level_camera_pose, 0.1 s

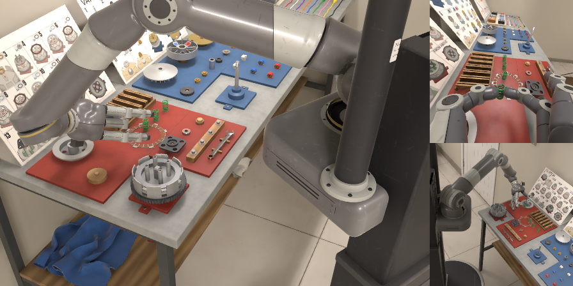R -255 750 1068, 42 49 76, 89 -6 -45, 9, tips 0 -18 158, 30 95 176, 0 14 161, -30 94 176. Base. Camera 862, 0 61 79, 100 -1 0
R436687517542549576589494455009t500500500i500500500m500500500r500500500 B500500500

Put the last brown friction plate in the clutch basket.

R436694517542549577589493456000t500502499i500505498m500496498r500506498
